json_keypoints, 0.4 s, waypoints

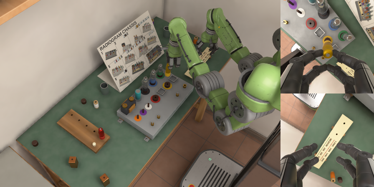R 458 -334 149, 0 0 -100, 83 56 0, 42, tips 18 -29 146, 18 29 147, -18 29 146, -18 -29 147. L 519 -57 238, -1 1 -100, 71 -71 -1, 16, tips 19 17 146, 18 -15 146, -18 -5 143, -18 4 143. Base. Camera 61 837 1341, 35 -47 -81, -80 -60 1
{"right": {"points": [458.1, -333.8, 268.6, 432.3, -351.3, 148.6, 483.6, -316.3, 148.6], "thumb": [18.5, -28.8, 146.3], "index": [18.4, 29.3, 146.7], "middle": [-18.4, 28.7, 146.3], "ring": [-18.4, -28.8, 146.6]}, "left": {"points": [520.2, -58.0, 357.5, 531.7, -69.8, 237.3, 506.6, -44.6, 237.7], "thumb": [18.9, 16.6, 145.7], "index": [18.4, -15.0, 145.6], "middle": [-18.4, -4.7, 142.7], "ring": [-18.4, 4.4, 142.9]}, "base": [0.0, 0.0, 0.000]}

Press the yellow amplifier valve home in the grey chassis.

{"right": {"points": [457.4, -333.4, 268.7, 432.7, -350.8, 148.5, 483.4, -315.6, 148.9], "thumb": [18.4, -29.2, 146.2], "index": [18.4, 30.0, 146.6], "middle": [-18.4, 29.0, 146.3], "ring": [-18.4, -28.2, 146.4]}, "left": {"points": [517.8, -62.4, 303.8, 525.3, -70.3, 183.9, 510.2, -55.4, 183.8], "thumb": [18.9, -17.2, 125.2], "index": [16.4, 32.0, 111.6], "middle": [-18.4, 31.3, 114.7], "ring": [-18.4, -32.5, 113.9]}, "base": [0.0, 0.1, 0.000]}
